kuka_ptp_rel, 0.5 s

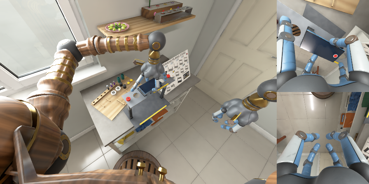R joints 91 84 -90 139 86 -95 47, 426 -410 249, 0 0 -100, 100 2 0, 38, tips 0 -29 179, 28 0 179, 0 29 178, -28 0 179. L joints 31 88 -83 116 91 -97 -60, 566 29 310, 0 0 -100, 82 57 0, 68, tips 0 44 178, 129 0 171, -1 -43 177, -115 0 177. Torso joints 431. Base. Camera 110 13 809, 60 13 -79, 21 -98 0

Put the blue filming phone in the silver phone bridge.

R: GRIP(38.1)
L: PTP_REL {A1 0.18, A2 -0.07, A3 -0.02, A4 0.11, A5 -0.05, A6 -0.01, A7 -0.07}
L: GRIP(52.6)
